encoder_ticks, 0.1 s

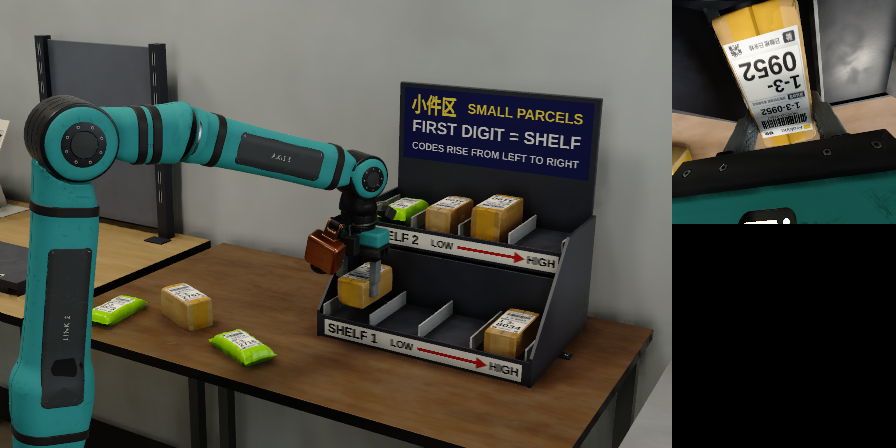R joints 17 2 106 0 72 154, 643 -174 100, 0 0 -100, 16 -99 0, 57. Camera -677 -1233 734, 73 62 -29, 65 -76 0
2238,2074,3250,2047,2865,3799,57

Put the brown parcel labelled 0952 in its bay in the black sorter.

2237,2081,3270,2048,2839,3803,47
